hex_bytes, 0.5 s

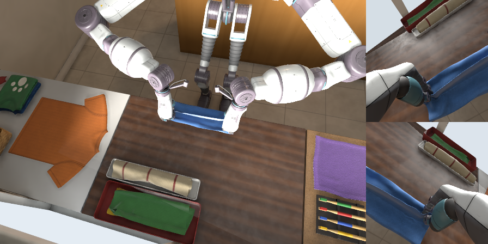R -119 989 557, 11 91 40, -23 41 -88, 0, tips 20 55 151, 32 69 154, 6 66 153. L 155 993 487, 10 91 39, 23 -41 88, 0, tips 20 -54 153, 33 -63 155, 6 -64 155. Base. Camera 1812, -6 89 45, 100 7 0

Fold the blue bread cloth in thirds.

7FE80C7FC7B37FD8019587D954789B809A248697F998F83E7FB7EE7EE84C7F980194D7DCB1B8A881B56F8777FC61583A800800800
